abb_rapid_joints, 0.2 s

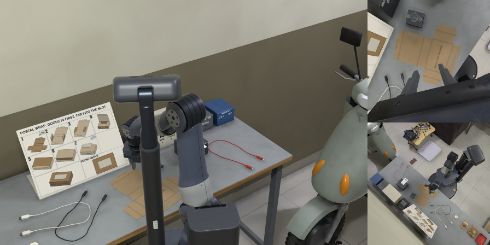R joints -35 15 103 -12 54 59, 391 186 166, 21 -6 -98, -29 -96 0, 51. Torso joints 505. Base. Camera -1000 165 1241, 84 -9 -53, -12 -99 -2
MoveAbsJ [-35.0,14.8,103.5,-12.2,54.3,58.6], vmax, fine, tool0;
g_MoveTo 51.4;
Set_torso [505.0];
Set_base [0.0,0.0,0.0];

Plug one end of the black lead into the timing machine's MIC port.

MoveAbsJ [-41.8,21.1,97.7,-15.2,54.9,69.2], vmax, fine, tool0;
g_MoveTo 48.4;
Set_base [0.1,0.0,0.0];
